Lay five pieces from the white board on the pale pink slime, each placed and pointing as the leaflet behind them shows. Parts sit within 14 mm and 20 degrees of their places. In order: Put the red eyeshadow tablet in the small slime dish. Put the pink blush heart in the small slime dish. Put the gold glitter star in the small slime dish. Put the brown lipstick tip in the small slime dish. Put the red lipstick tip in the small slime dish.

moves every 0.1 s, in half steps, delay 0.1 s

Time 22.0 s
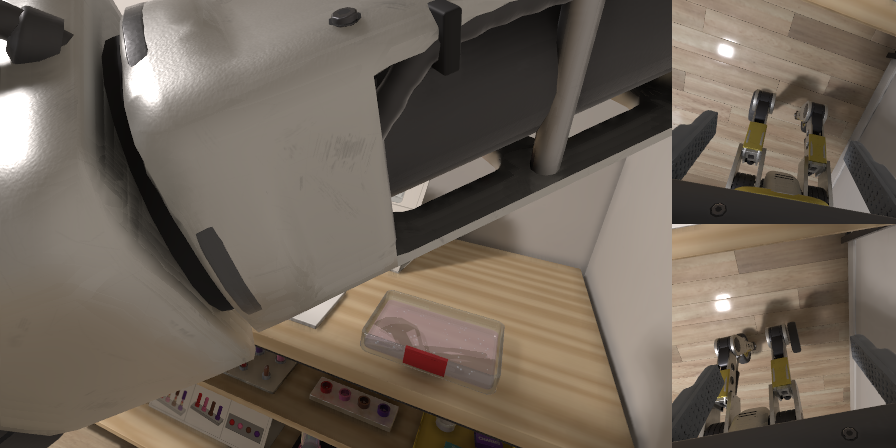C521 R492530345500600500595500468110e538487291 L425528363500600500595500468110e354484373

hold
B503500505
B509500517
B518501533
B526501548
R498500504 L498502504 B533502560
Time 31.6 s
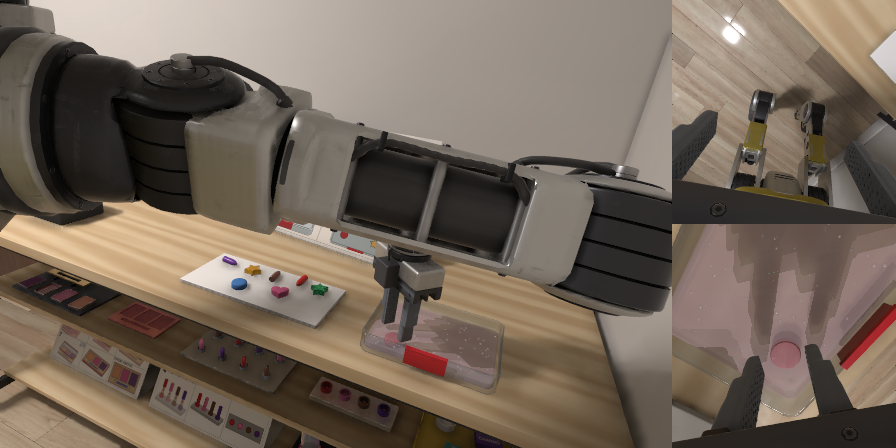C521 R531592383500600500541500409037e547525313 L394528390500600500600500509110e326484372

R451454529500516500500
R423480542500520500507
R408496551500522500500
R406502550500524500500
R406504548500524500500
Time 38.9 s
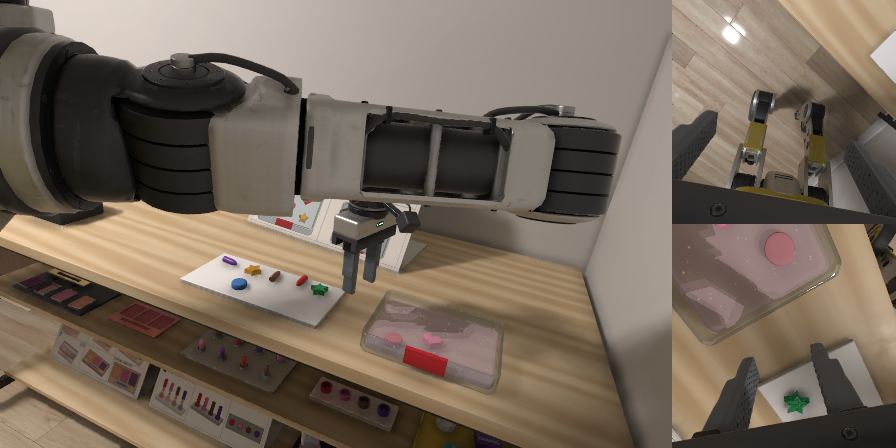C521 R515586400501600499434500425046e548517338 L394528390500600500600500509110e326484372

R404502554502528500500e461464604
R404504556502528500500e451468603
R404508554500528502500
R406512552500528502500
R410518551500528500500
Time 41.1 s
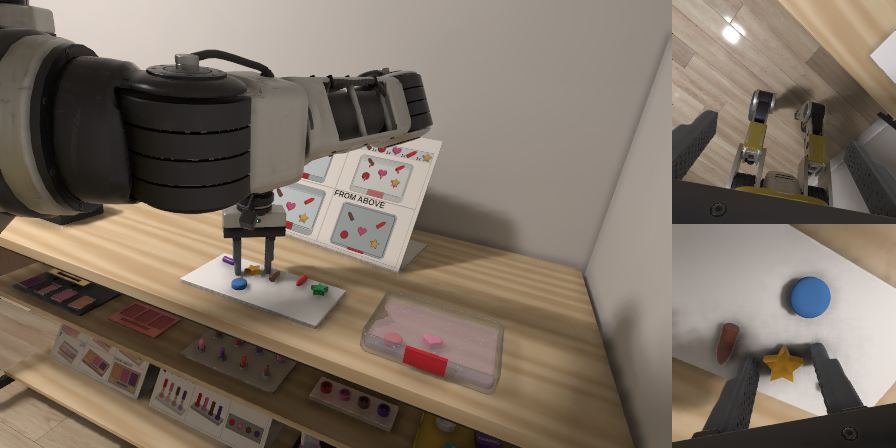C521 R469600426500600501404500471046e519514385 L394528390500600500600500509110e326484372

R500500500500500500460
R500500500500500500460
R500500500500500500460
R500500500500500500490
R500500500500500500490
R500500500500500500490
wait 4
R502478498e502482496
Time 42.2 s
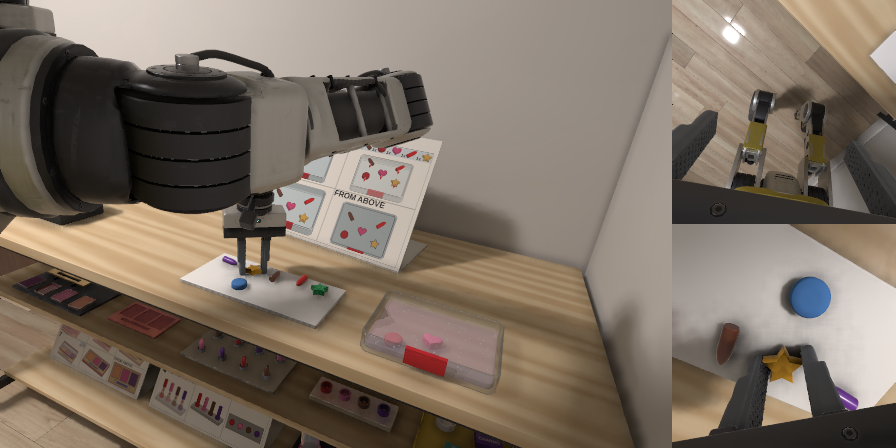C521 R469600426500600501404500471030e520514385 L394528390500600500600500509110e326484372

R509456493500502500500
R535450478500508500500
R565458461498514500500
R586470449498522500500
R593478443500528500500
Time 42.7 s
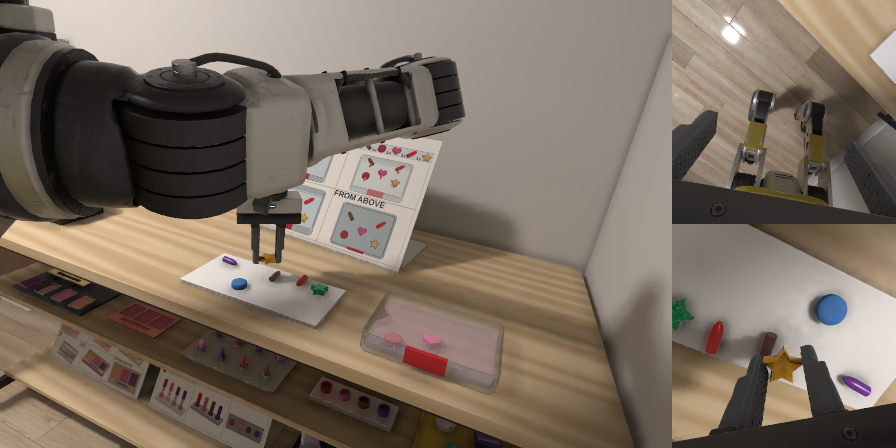C521 R478590421500600501402500478030e527509378 L394528390500600500600500508110e326485372

R593486442500530500500
R595490442498530500500e561516398
R595494442498530500500e549524397
R595494442498530500500e542532390
R595498442498530500500
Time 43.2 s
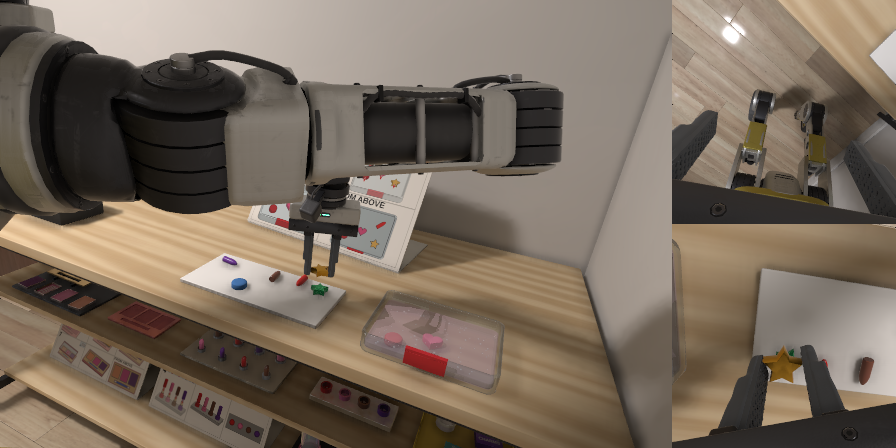C521 R506586403499600501400499508030e546515346 L394528390500600500600500509110e326484372

R595498442500530500500
R597500442500530498500
R597500442498530498500
R595504442498530500500
R595506442498530500500
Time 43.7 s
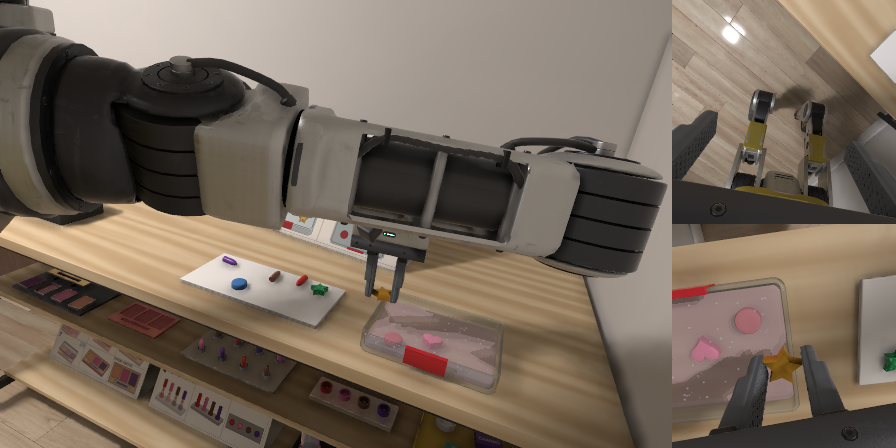C521 R528586389499600500406499533030e549523322 L394528390500600500600500509110e326484372

R593508443498530498500
R590510445500532498500
R580512450500532500500e485514452
R567514459500530500500e487514466
R549518471500524500500e492508481
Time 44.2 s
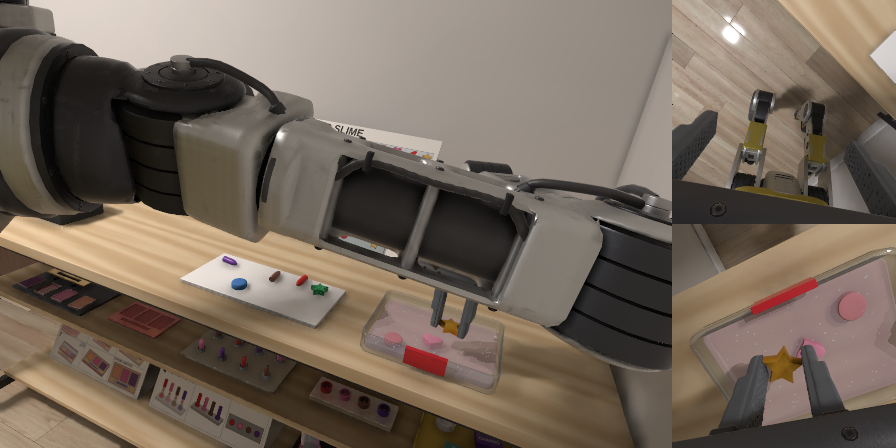C521 R553589374499600500420499560030e544528303 L394528390500600500600500509110e326484372

R534520482500518498500e495506489
R517512492500510498500
R504504496
hold
hold
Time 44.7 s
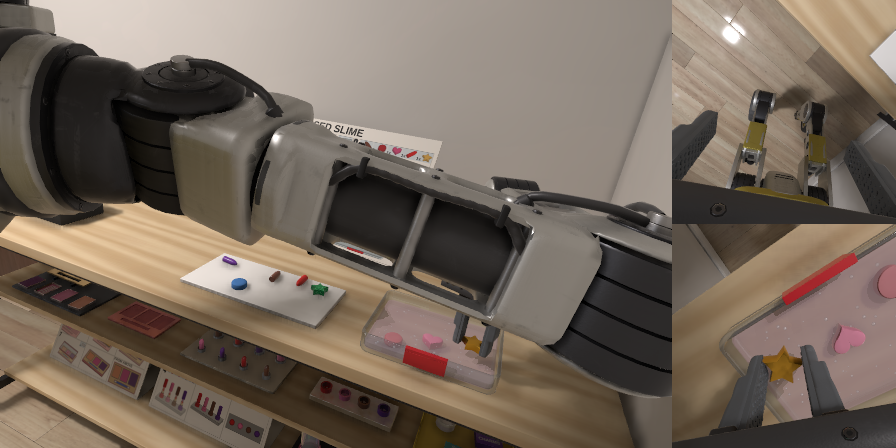C521 R557592371500600500426500567030e544529301 L394528390500600500600500509110e326484372

R498520500
R496540500
R498542500500502500500
R500530500500502500510
R500516500500500500500
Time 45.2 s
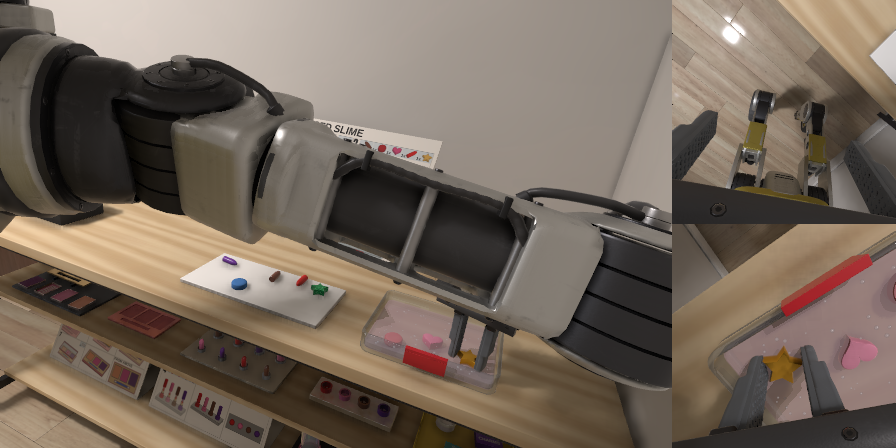C521 R557599371500600500426500568040e544529302 L394528390500600500600500509110e326484372

hold
hold
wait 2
R500478500e497506494
R498454502e497504494
R489436507500498500500e500496500
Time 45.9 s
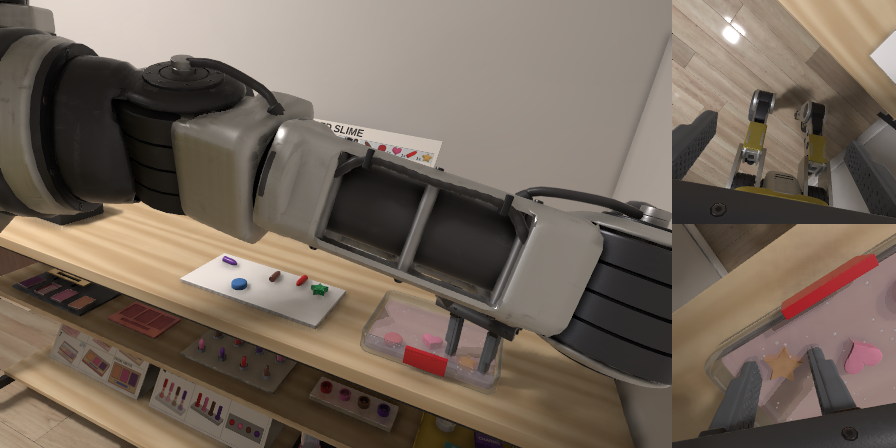C521 R557597371500600500426500567040e544529301 L394528390500600500600500508110e326484372

R476436516500494500500e503494506
R448456535500490500500e509494525
R424482552498490500487e517490550
R411496561498488500500e519482562
R409498561500488502500e517482570
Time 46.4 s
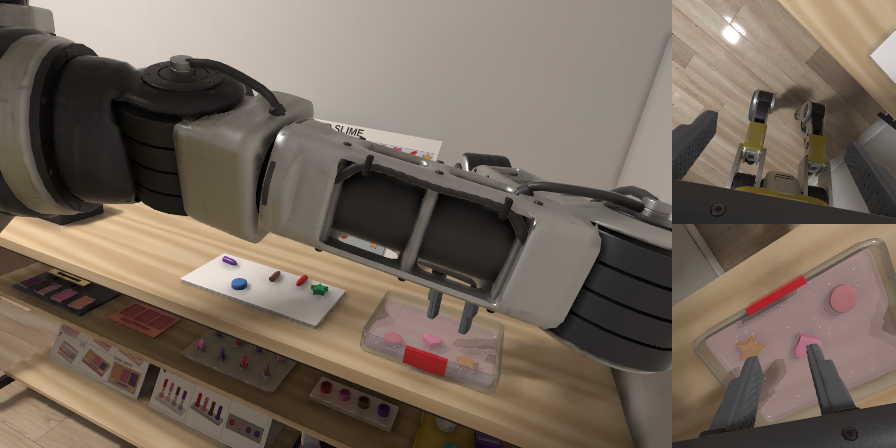C521 R544586380500600499422501562027e547527310 L394528390500600500600500509110e326484372

R409498561502488502500e514478576
R411500561500488500500
R409502559500488500500
R409502561500488500500
R409504559500488502500
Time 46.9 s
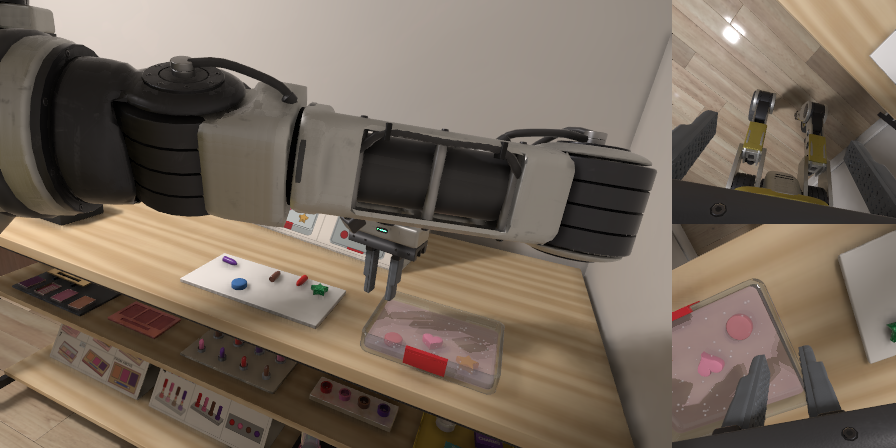C521 R520586396500600499415500553027e549519334 L394528390500600500600500509110e326484372

R411506561502488502500
R411508561502488500500e469466605
R411510561502488500500
R413512559502490500500
R418518556500490502500
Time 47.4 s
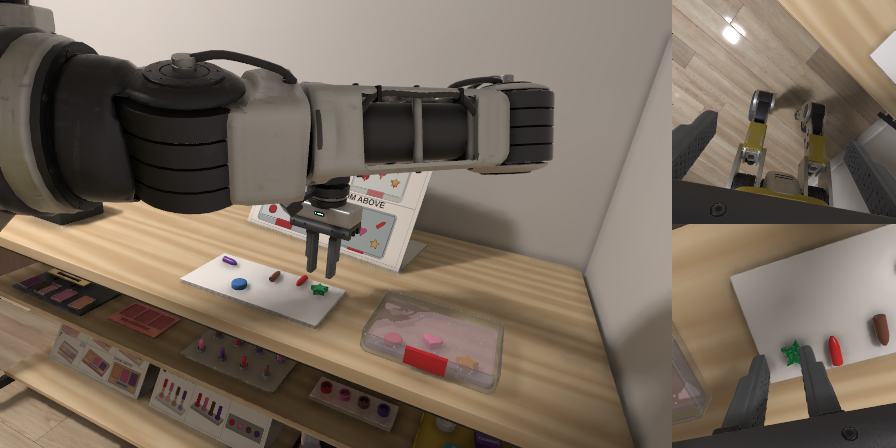C521 R499588411500600500410500544027e542512357 L394528390500600500600500508110e326484372

R426520548500488502500
R441524540502488500500
R461528526502490500500
R476528516500492500500
R489518507
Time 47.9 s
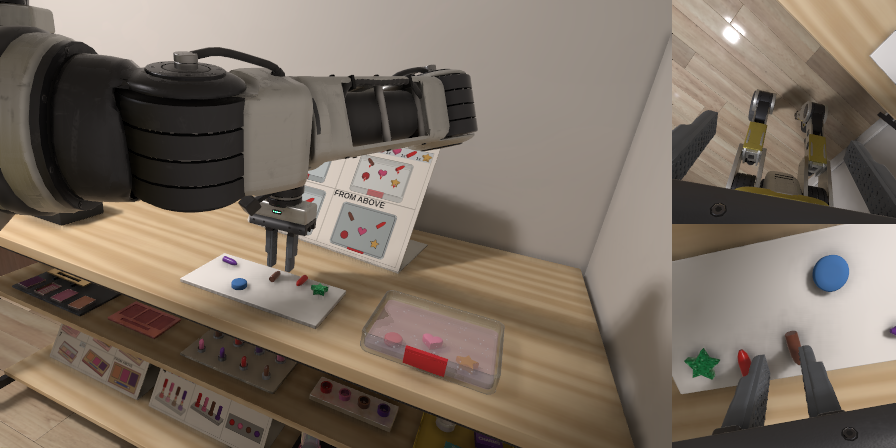C521 R482594422500600500406500535027e530512376 L394528390500600500600500509110e326484372

hold
hold
hold
hold
R498508498502500500500e498496502
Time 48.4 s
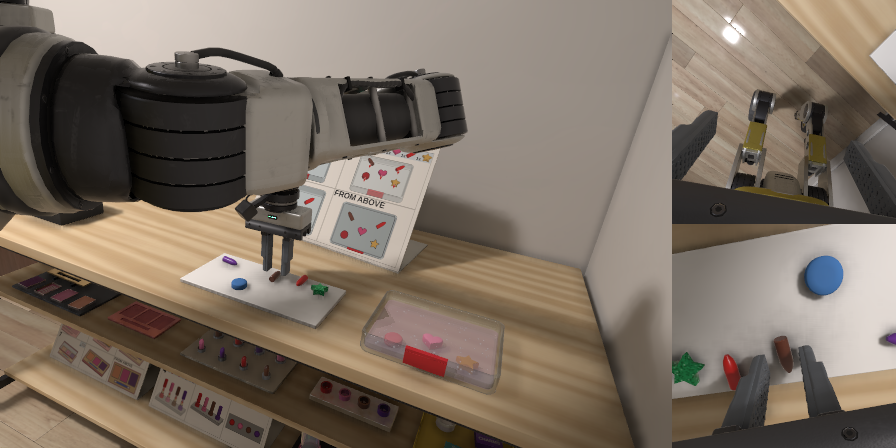C521 R480596423500600500406500534027e528513377 L394528390500600500600500509110e326484372

R496516496
R498518496
R500516498
hold
hold
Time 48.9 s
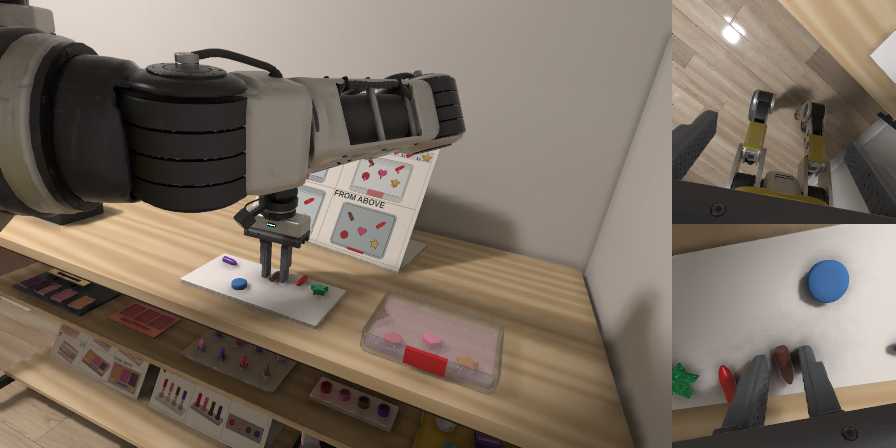C521 R480600422500600500406500534027e528514378 L394528390500600500600500509110e326484372

hold
R500500500500498500473
hold
hold
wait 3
R502478500
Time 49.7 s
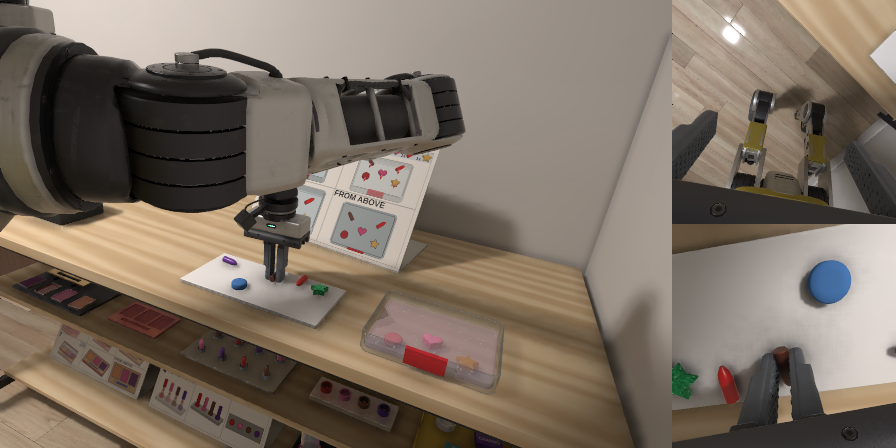C521 R480600422500600500406500533011e528514378 L394528390500600500600500509110e326484372

R510458497
R534448485500494502500
R561452472500486500500
R582462465500478500500
R591474459500470500500
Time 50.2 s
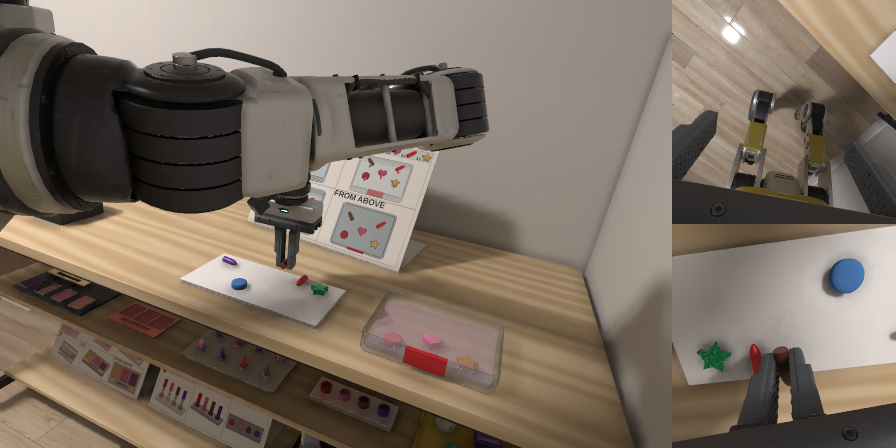C521 R487590419500600501404499528011e534511370 L394528390500600500600500509110e326484372

R595486458498468500500
R597492458498468500500
R599496458498468500500
R599500458500468498500
R595506458500468498500
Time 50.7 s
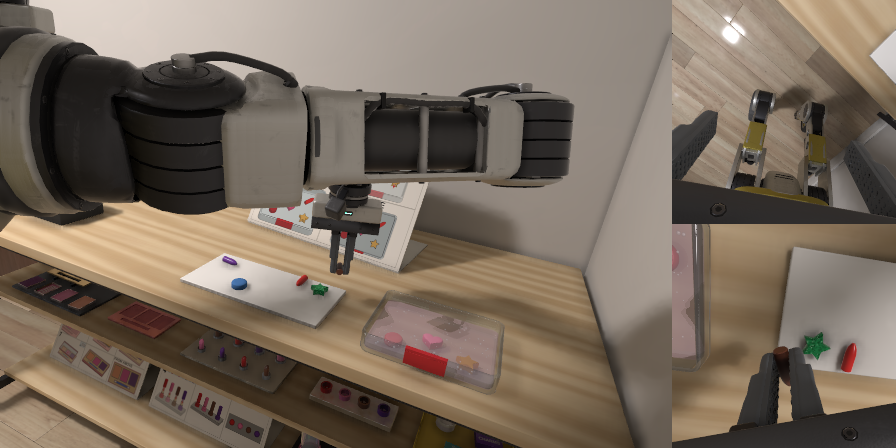C521 R515586407499600500400499498011e547516342 L394528390500600500600500509110e326484372

R591510459500468500500
R580514464498468500500
R567516471500470498500
R548520481500474498500e499512472
R530522487500480500500e499512486
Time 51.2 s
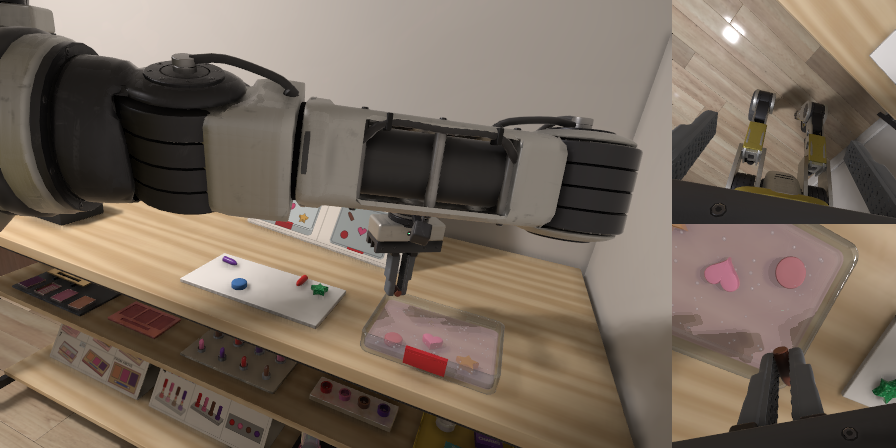C521 R534589398499600500404499472011e549520329 L394528390500600500600500509110e326484372

R515514496
hold
hold
hold
R500520500500498498500
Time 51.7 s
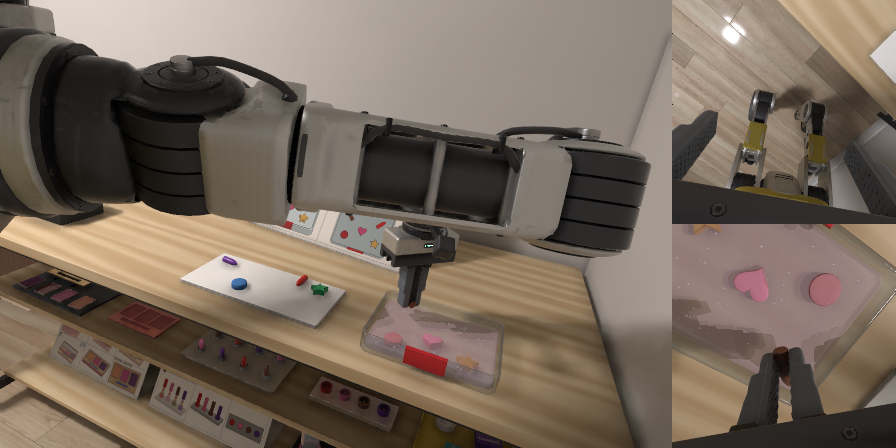C521 R539592397499600500407499464011e549521327 L394528390500600500600500509110e326484372

R500540500
R500542498
R500530500500500500510
R500516500
hold
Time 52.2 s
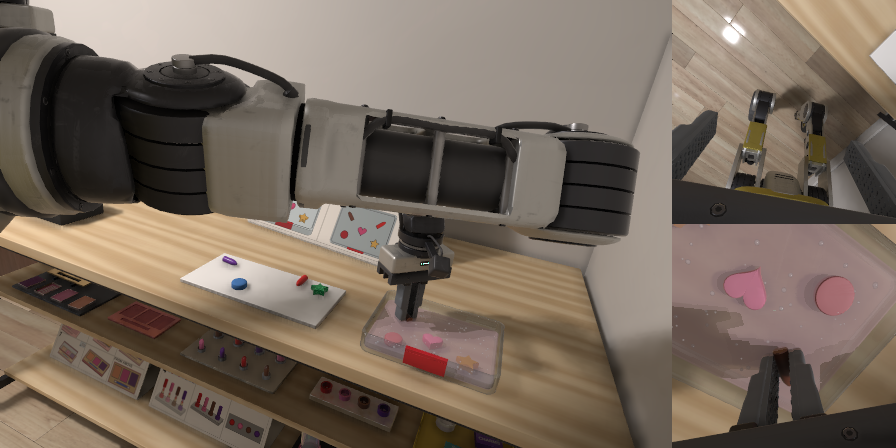C521 R539600397500600500407500463021e549521330 L394528390500600500600500509110e326484372

hold
hold
hold
R500476500
R496452502500502500500
R477440512500510500500
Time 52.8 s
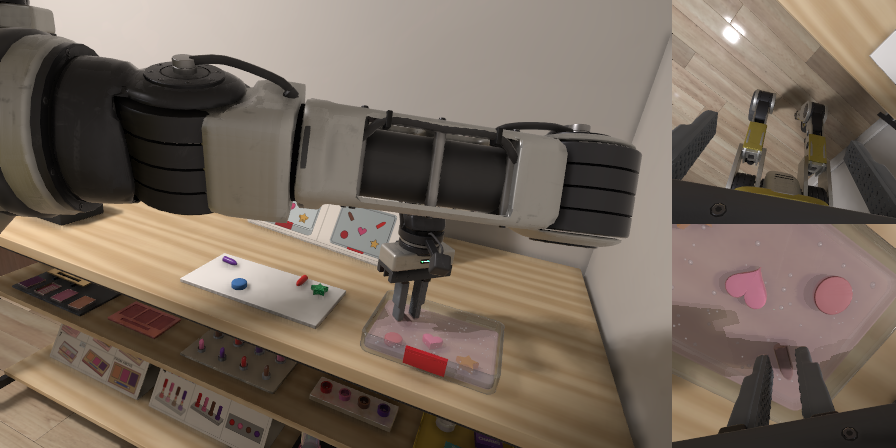C521 R538597397500600500407500463021e549521329 L394528390500600500600500509110e326484372

R451442525500518500500
R425458540500528500500
R407478546500538500500
R400494550498540500500
R398502549500540500500
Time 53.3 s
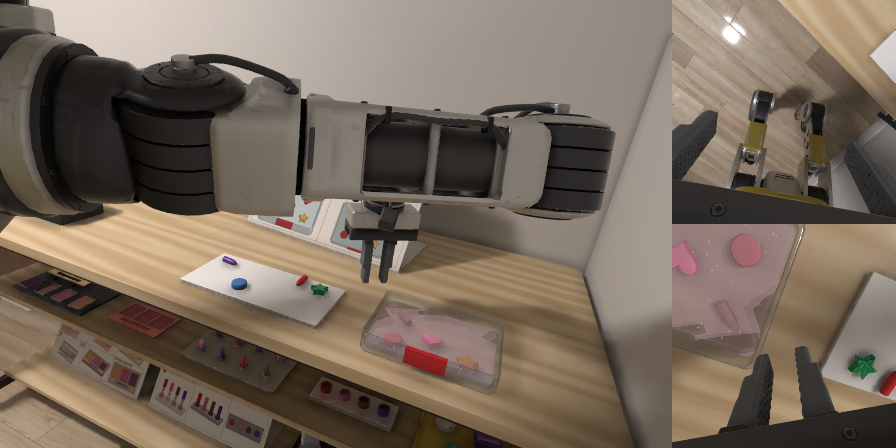C521 R518586407501600500401500489021e547517342 L394528390500600500600500509110e326484372

R400510550500542500500e470476593
R404518548500542502500e462478594
R419524542502542502500e459482582
R436532533502540500500e463498566
R459534522500534500500e471506547
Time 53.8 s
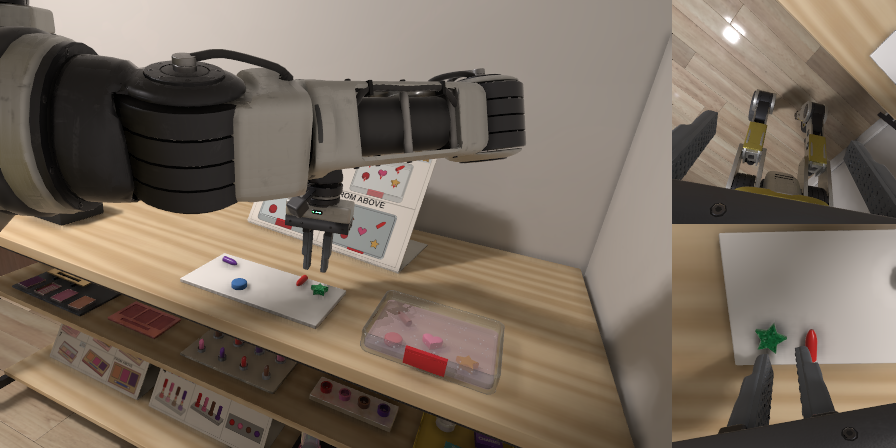C521 R496591418501600500404501527021e538512365 L394528390500600500600500509110e326484372

R477534512500524500500
R492522503502514500500
hold
hold
R500500500
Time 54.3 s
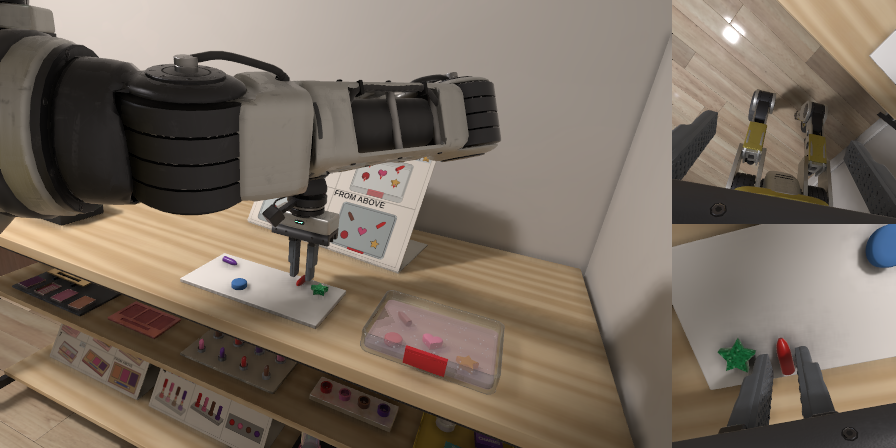C521 R493596420500600500408500538021e535513369 L394528390500600500600500509110e326484372

R500502502
R500508502
R500516500
R500518500500500502500
R500516500500502502500
hold
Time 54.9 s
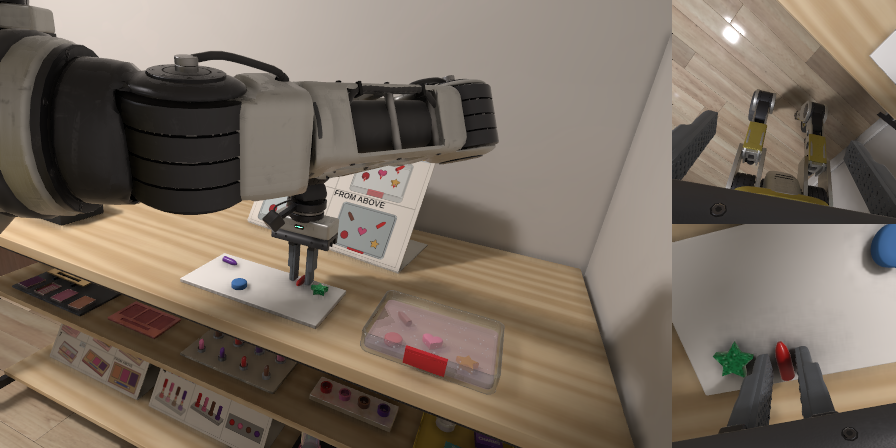C521 R493599420500600500407500538021e535514369 L394528390500600500600500509110e326484372

hold
hold
R500500500500500500479
hold
hold
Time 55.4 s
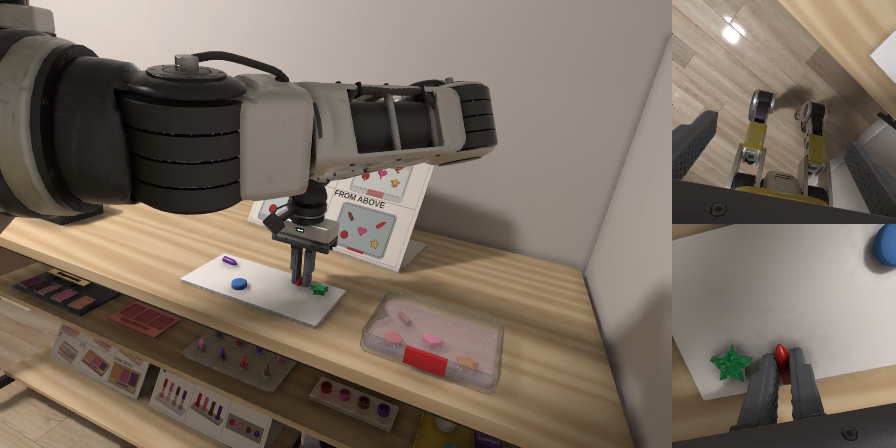C521 R493600420500600500408500539011e535515369 L394528390500600500600500509110e326484372

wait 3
R504478498
R511458495500498500500
R530452485500484500500
R551460475500468500500
R564468469500450500500
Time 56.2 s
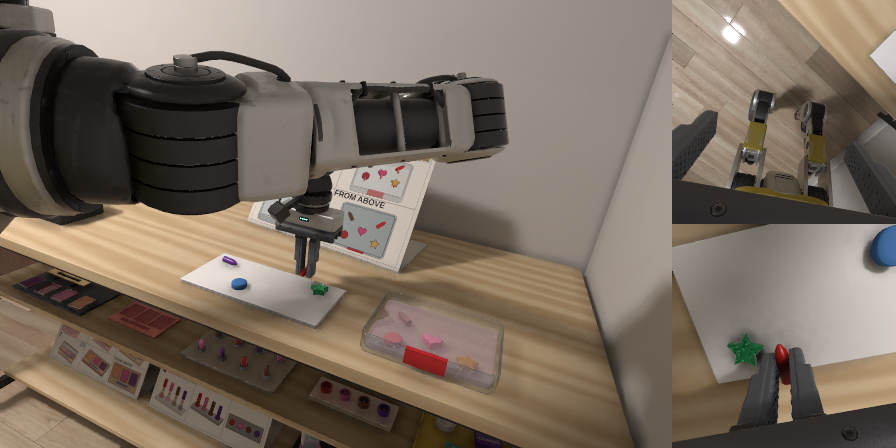C521 R497592418500600500405499531011e540513362 L394528390500600500600500509110e326484372

R570476467500436498500
R572484465498432498500
R572490465498430500500
R572492465500430500500
R572494465500430500500
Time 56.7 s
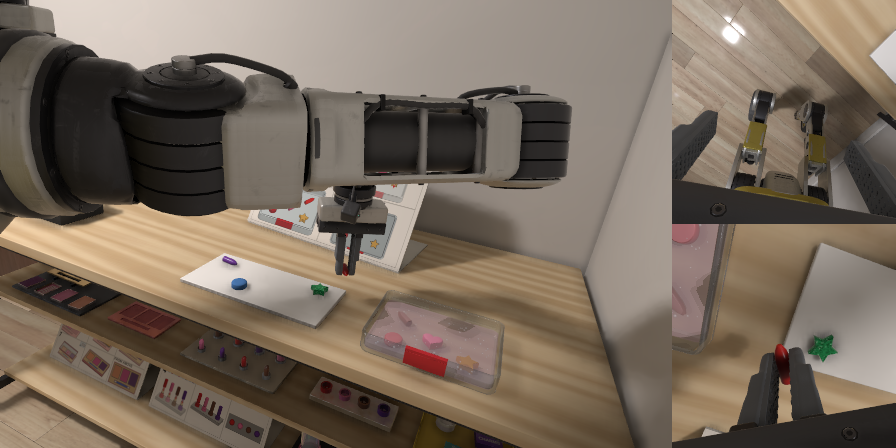C521 R516587409500600500404500474011e547516343 L394528390500600500600500509110e326484372

R572496465500430498500
R574498466500428498500
R574500466500428500500
R574502466500430500500
R572502465500430498500e499516452
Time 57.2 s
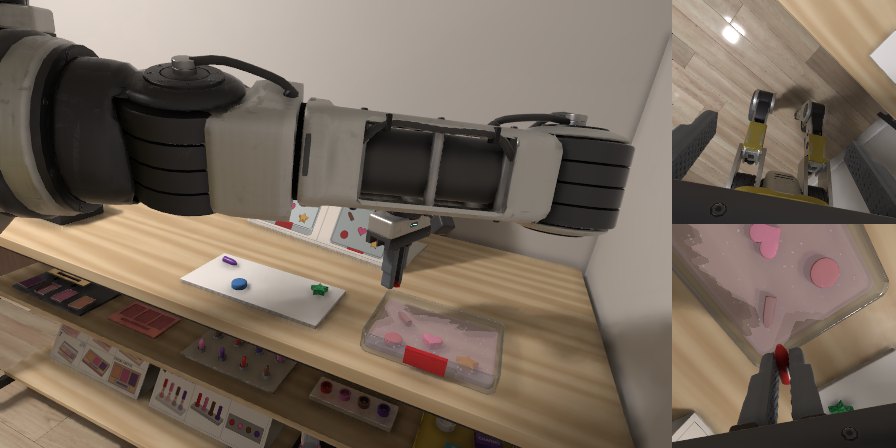C521 R533586400500600501434500425011e549520331 L394528390500600500600500509110e326484372

R572504465500430498500e499518456
R572508465500430500500e498514464
R572510465498430500500e497510470
R568512467500428498500e497510474
R561514470500430498500e496508477
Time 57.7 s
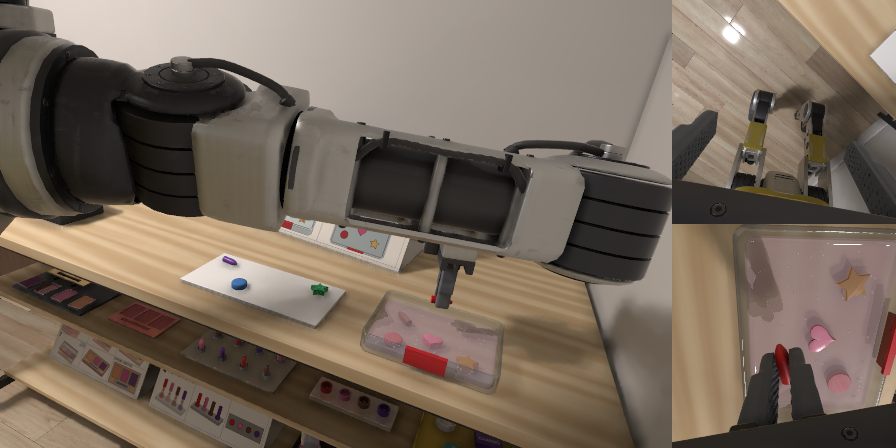C521 R554588390500600500498500400011e548524318 L394528390500600500600500509110e326484372

R547520477500442500500
R532520485500456500500
R517514494500476498500
hold
hold
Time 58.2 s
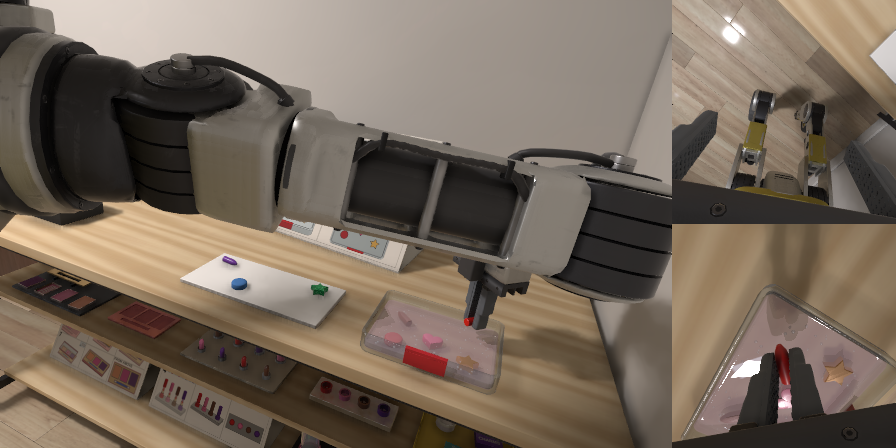C521 R563592386500600501537500407011e548524316 L394528390500600500600500509110e326484372

hold
R500520500
R500538500498500502500
R500540498
R502530500500500500510
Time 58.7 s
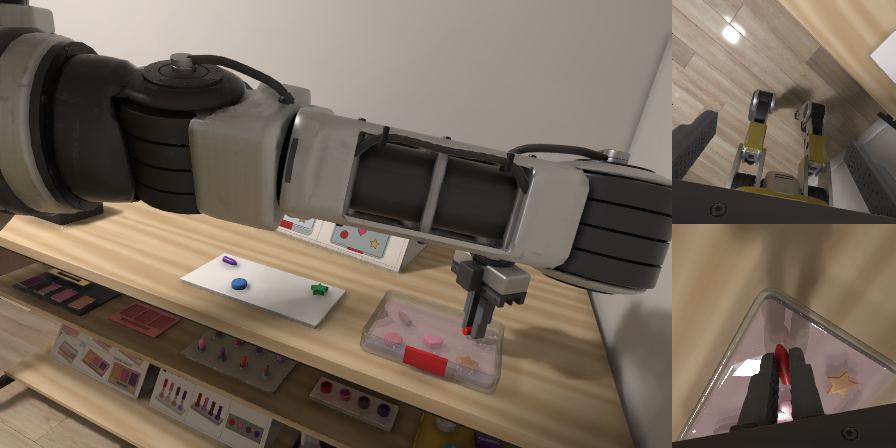C521 R563597386500600499537500407011e548524317 L394528390500600500600500509110e326484372

R500516500
R500506500
hold
hold
hold
R500480500
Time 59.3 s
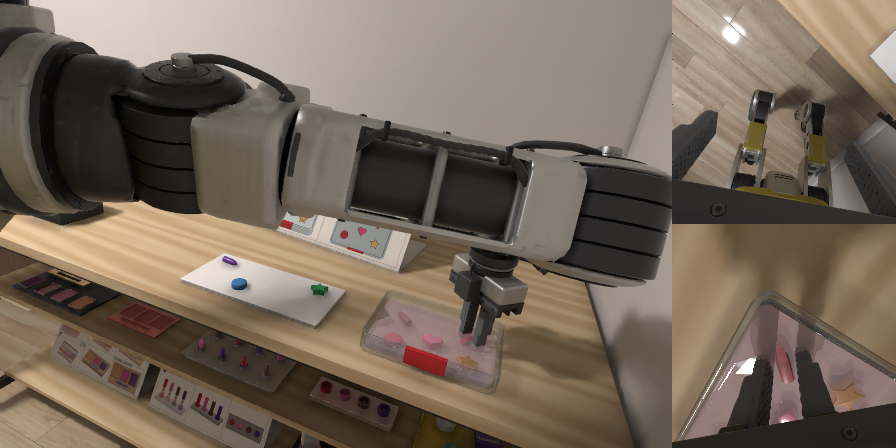C521 R564600386500600500536500407021e548523319 L394528390500600500600500509110e326484372

R498460502e498508486
R491442507
R482432516
R465436530
R447444545
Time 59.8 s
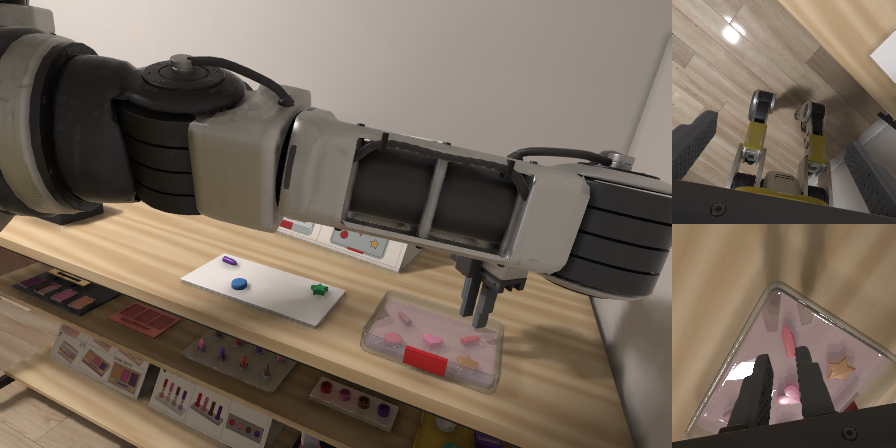C521 R561587388500600500536500407021e548523318 L394528390500600500600500509110e326484372

R438452552
R436456554
R440462550
R449466543
R463466530
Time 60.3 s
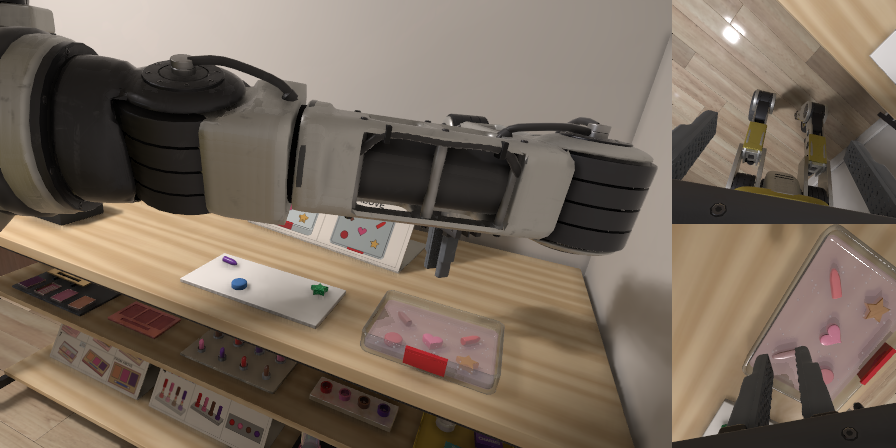C521 R546576400500600500536500407021e549520328 L394528390500600500600500509110e326484372

R474470521
R487482511
hold
hold
R500500500
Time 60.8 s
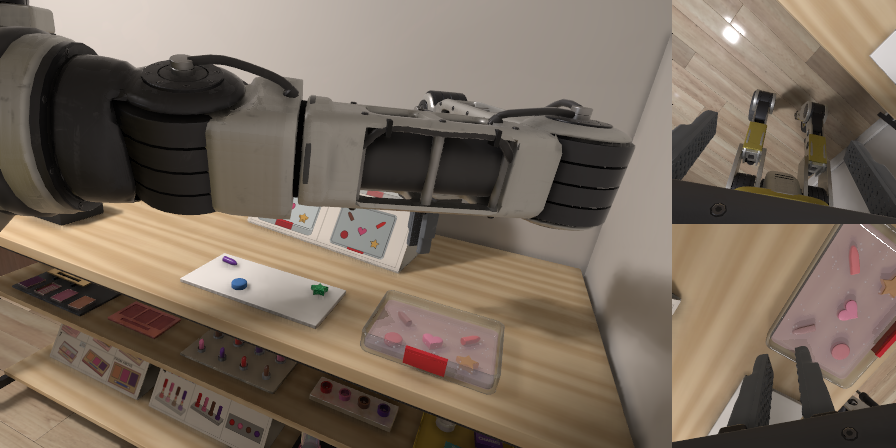C521 R540570405500600500536500407021e549518333 L394528390500600500600500508110e326484372

hold
hold
hold
hold
hold
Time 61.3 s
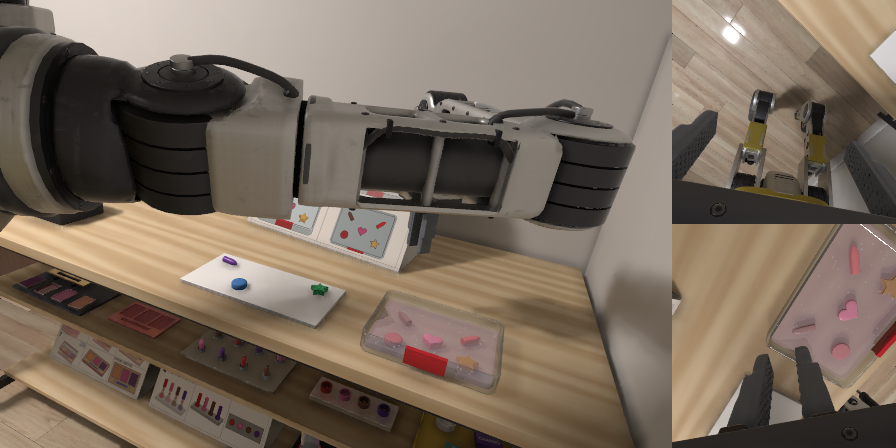C521 R540570405500600500536500407021e549518333 L394528390500600500600500509110e326484372

hold
hold
hold
hold
hold
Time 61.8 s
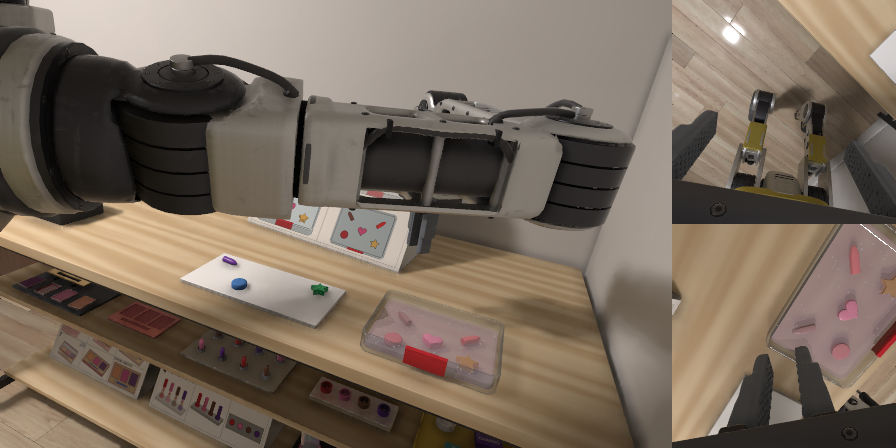C521 R540570405500600500536500407021e549518333 L394528390500600500600500509110e326484372

done
